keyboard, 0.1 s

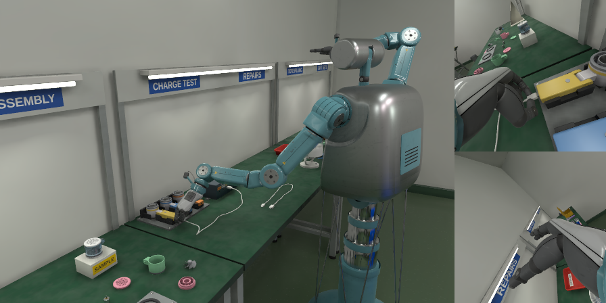R 473 -26 1865, -76 -4 64, 64 0 76, 96, tips 15 -12 123, 21 106 124, 4 106 125. L -202 635 1255, -27 95 16, 39 -4 92, 0, tips 16 -36 105, 19 -56 108, 7 -44 64. Base. Camera 656, -1 26 96, 100 2 0

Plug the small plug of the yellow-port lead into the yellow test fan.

L> thumb 0 1 2 middle 0 -1 -1
